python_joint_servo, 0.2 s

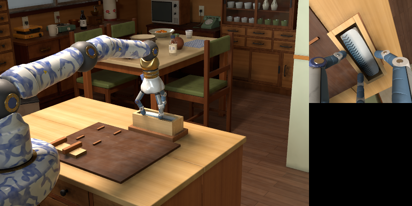R joints -3 77 -26 28 27 70 54, 749 -33 95, 13 -1 -99, 44 -90 6, 77, tips 0 -47 146, 40 23 146, -40 23 146. Torso joints 549. Base. Camera -630 -933 696, 79 52 -33, 54 -84 -3
arm.servo_j([-0.060, 1.350, -0.461, 0.494, 0.475, 1.220, 0.950])
arm.gripper.move(0.077)
arm.move_thumb(0.000, -0.047, 0.146)
arm.move_index(0.040, 0.023, 0.146)
arm.move_middle(-0.040, 0.023, 0.146)
torso.move(0.549)
base.move(0.000, 0.000, 0.000)

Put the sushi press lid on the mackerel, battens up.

arm.servo_j([-0.101, 1.261, -0.456, 0.662, 0.474, 1.156, 0.902])
arm.gripper.move(0.095)
arm.move_thumb(0.000, -0.058, 0.146)
arm.move_index(0.050, 0.029, 0.146)
arm.move_middle(-0.050, 0.029, 0.146)
